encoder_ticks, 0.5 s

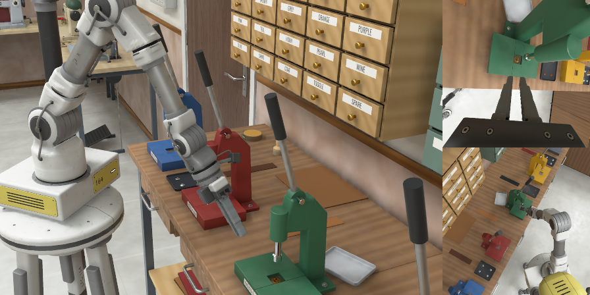R joints 3 28 3 126 20 -7 107, 524 -4 154, 52 -2 -85, 67 -61 42, 14. Torso joints 418. Camera 871 -983 824, -34 85 -40, 93 37 0
2078,2370,2083,3487,2275,1974,3267,14,418

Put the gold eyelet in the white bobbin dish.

2314,2525,2348,3557,2235,1629,3592,14,418
